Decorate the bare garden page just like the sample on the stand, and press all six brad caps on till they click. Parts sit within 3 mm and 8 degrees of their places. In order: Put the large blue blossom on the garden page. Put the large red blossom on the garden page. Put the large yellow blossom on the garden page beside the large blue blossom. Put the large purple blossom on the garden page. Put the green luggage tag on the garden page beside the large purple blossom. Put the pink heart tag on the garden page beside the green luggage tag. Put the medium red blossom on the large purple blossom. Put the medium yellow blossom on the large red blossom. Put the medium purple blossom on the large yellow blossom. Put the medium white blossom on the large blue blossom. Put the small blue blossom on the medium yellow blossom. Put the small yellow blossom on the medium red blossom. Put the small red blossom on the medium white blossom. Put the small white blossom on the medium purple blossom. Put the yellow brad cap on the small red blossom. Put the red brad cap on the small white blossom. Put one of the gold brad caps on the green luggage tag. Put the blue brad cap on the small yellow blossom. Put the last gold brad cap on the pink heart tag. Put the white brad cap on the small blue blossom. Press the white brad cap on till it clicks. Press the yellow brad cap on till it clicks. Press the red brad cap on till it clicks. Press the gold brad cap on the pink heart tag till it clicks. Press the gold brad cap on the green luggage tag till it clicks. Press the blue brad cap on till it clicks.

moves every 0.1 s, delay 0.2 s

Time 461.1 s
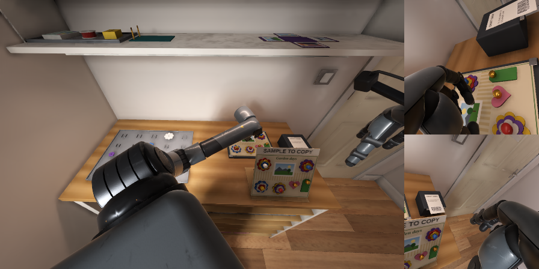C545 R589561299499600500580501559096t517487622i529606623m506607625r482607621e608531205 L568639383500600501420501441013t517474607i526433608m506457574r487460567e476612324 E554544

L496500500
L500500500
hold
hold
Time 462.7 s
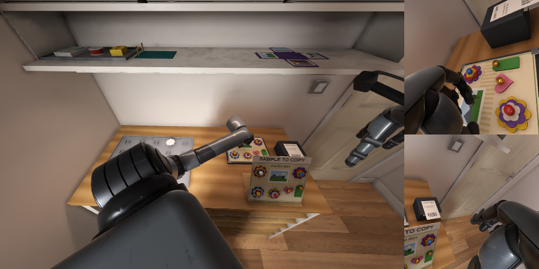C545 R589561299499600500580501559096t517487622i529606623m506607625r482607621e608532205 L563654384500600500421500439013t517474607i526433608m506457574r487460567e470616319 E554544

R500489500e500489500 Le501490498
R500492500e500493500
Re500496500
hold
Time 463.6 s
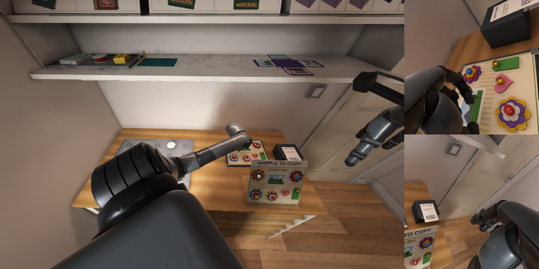C545 R589561299499600500580501559096t517487622i529606623m506607625r482607621e608531205 L563661384500600500421500439013t517474607i526433608m506457574r487460567e470616318 E554544

R499499499 L459502485500490500500
L454503483500488500500
L452503483500488501500
L453504482500488501500
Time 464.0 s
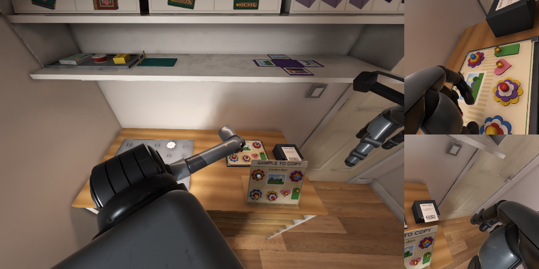C545 R589561299499600500580501559096t517487622i529606623m506607625r482607621e608531205 L550661379501600500428500431013t517474607i526433608m506457574r487460567e459620309 E554544

L453504482500488501500
L451504482500488501500
L451503482500488501500
L452504481500488500500
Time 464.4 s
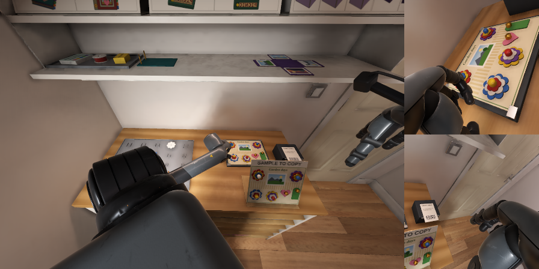C545 R589561299499600500580501559096t517487622i529606623m506607625r482607621e608531205 L529663371501600500442501419013t517474607i526433608m506457574r487460567e445621294 E554544

L453504482500488500500
L452504482500488501500
L452504482500488501500
L452504481500488501500e483484462
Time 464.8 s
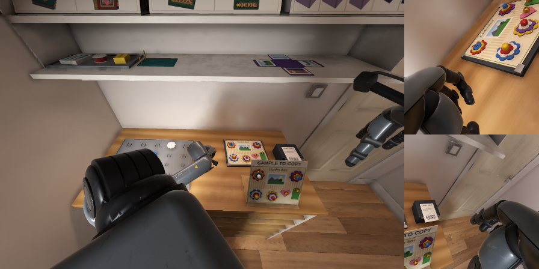C545 R590561299499600500580501559096t517487622i529606623m506607625r482607621e609531205 L509665363501600501458501409013t517474607i526433608m506457574r487460567e433618277 E554544

L452504481499488501500e483481464
L453504482500488500500e479475471
L453504482500488500500e481474471
L454505482500489501500e484474473
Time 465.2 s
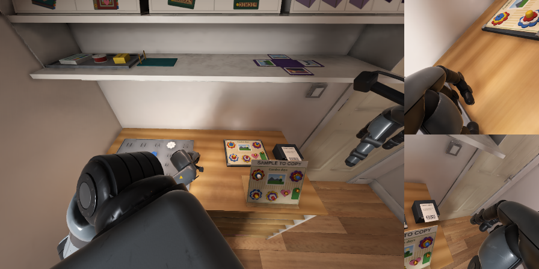C545 R589561299499600500580501559096t517487622i529606623m506607625r482607621e608531205 L487666355500600500475500403013t517474607i526433608m506457574r487460567e426611260 E554544

L457505483500489500500e485474478
L466508487500491500500e488479486
L476511491500494501500e491485493
L488508495e495492498
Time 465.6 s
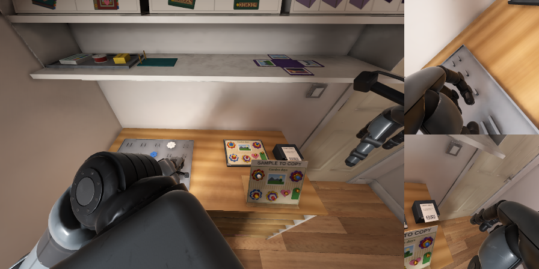C545 R589561299499600500580501559096t517487622i529606623m506607625r482607621e608531205 L468668347501600500492500400013t517474607i526433608m506457574r487460567e418599248 E554544

L496503498500499500500
hold
hold
L504506499500497500500
